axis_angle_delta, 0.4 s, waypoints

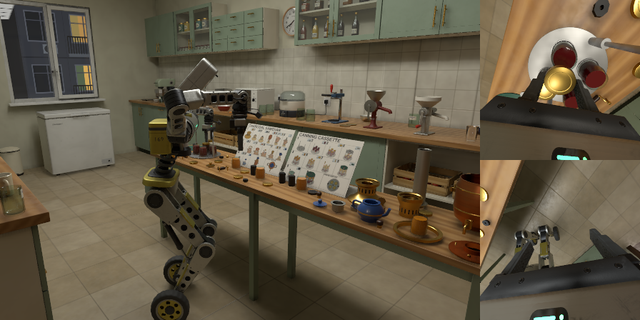R 335 -322 300, 0 0 -100, 0 -100 0, 110. L 128 743 117, 0 0 -100, -51 -86 0, 57. Base. Camera 298 -1813 616, 2 97 -25, 100 -3 -1

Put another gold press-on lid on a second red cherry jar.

right position: -0.1 0.1 0.0
left position: 2.5 -1.6 -1.0; rotation: -0.15 -0.07 0.99 0.6; gripper: 4.7
base: 0.0 0.0 0.0
